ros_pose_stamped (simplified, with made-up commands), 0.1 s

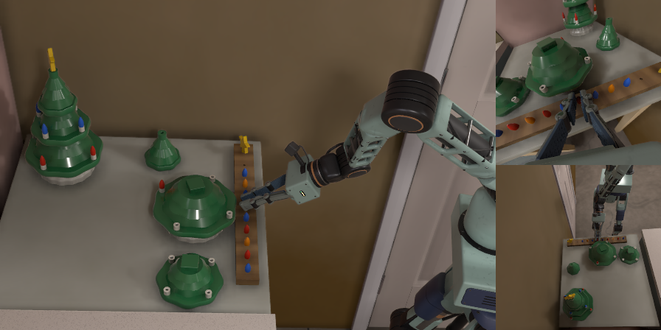R 579 -51 48, 80 6 -60, 7 -100 0, 12. Camera 434 1155 1269, 9 -73 -67, -98 -18 6
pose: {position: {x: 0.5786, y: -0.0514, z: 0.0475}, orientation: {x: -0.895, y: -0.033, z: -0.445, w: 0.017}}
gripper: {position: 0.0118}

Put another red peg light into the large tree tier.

pose: {position: {x: 0.5806, y: -0.0523, z: 0.0675}, orientation: {x: -0.894, y: -0.040, z: -0.445, w: 0.020}}
gripper: {position: 0.0001}
